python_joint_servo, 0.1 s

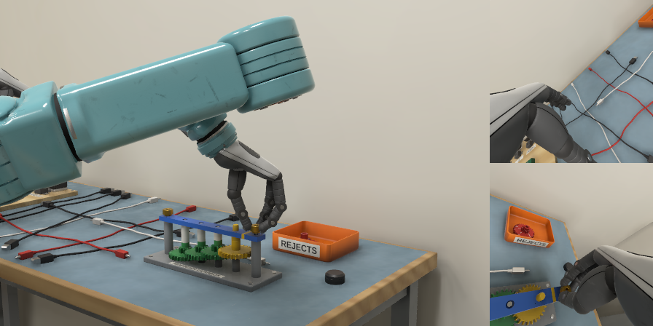R joints 125 41 -113 114 69 -92 117, 533 -242 100, 0 1 -100, 70 -71 -1, 7, tips 15 35 124, 24 56 125, 6 58 125. L joints 79 63 -32 129 72 -105 51, 460 292 205, 0 0 -100, -100 0 0, 96, tips 15 12 123, 21 -106 124, 4 -106 125. Torso joints 224. Base. Camera -269 -860 375, 77 61 -17, 62 -78 -1
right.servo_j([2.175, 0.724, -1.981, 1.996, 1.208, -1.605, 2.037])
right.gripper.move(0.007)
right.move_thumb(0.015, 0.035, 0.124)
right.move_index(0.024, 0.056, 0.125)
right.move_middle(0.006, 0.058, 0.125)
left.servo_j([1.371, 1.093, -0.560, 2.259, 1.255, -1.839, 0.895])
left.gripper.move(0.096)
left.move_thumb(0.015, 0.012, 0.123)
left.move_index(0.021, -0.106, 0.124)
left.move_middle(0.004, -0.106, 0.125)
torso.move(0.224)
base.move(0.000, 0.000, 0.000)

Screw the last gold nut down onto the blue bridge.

right.servo_j([2.145, 0.568, -1.979, 1.794, 1.402, -1.799, 2.404])
right.gripper.move(0.000)
right.move_thumb(0.018, 0.052, 0.118)
right.move_index(0.022, 0.046, 0.122)
right.move_middle(0.005, 0.048, 0.120)
left.servo_j([1.372, 1.092, -0.559, 2.258, 1.256, -1.840, 0.896])
